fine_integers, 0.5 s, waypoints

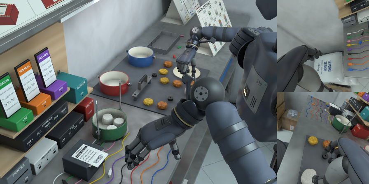R 195 -516 115, -8 25 -96, 74 67 11, 40, tips 15 9 125, 15 84 126, 6 43 74, -10 40 66, -21 39 60. L 475 270 375, 0 0 -100, -100 0 0, 96, tips 15 12 123, 21 -106 124, 4 -106 125, -13 -107 122, -28 -104 102. Base. Camera 575 861 973, -8 -82 -56, -100 8 2
19477,-51551,11528,-11790,-27021,-2921,3977,1480,903,12462,1496,8421,12568,628,4338,7385,-957,4048,6586,-2091,3930,5970,47477,26974,37466,22213,-22203,-12,9600,1509,1200,12309,2107,-10567,12423,400,-10621,12529,-1252,-10689,12155,-2812,-10440,10220,0,0,0

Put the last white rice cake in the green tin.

18289,-52235,10542,-11557,-26917,-2995,4024,1476,910,12463,1499,8435,12569,629,4338,7394,-964,4054,6526,-2069,3931,5985,47512,27005,37451,22212,-22202,-13,9600,1509,1198,12309,2107,-10567,12423,400,-10621,12529,-1252,-10689,12155,-2812,-10440,10220,1,-1,0
